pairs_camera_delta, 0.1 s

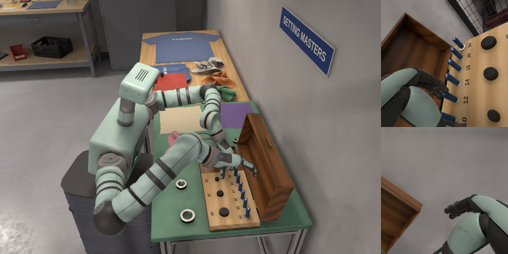R 147 147 937, 34 68 65, 94 -21 -28, 81, tips 13 -10 103, 18 89 104, 3 90 105. L 147 158 1256, 3 81 59, -73 -39 56, 51, tips 12 -7 105, 18 -71 105, 3 -72 105. Base. Camera 1847, -2 -80 -60

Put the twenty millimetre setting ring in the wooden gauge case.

R: position x=+0 y=+0 z=+0 rotation rx=+0.0 ry=+0.0 rz=+0.1 thumb thumb_x=+0 thumb_y=+0 thumb_z=+0 index index_x=+0 index_y=+0 index_z=+0 middle middle_x=+0 middle_y=+0 middle_z=+0 | L: position x=-5 y=-25 z=+34 rotation rx=+0.7 ry=-0.7 rz=+0.0 grip=+1 thumb thumb_x=+0 thumb_y=+0 thumb_z=+0 index index_x=+0 index_y=+0 index_z=+0 middle middle_x=+0 middle_y=-1 middle_z=+0
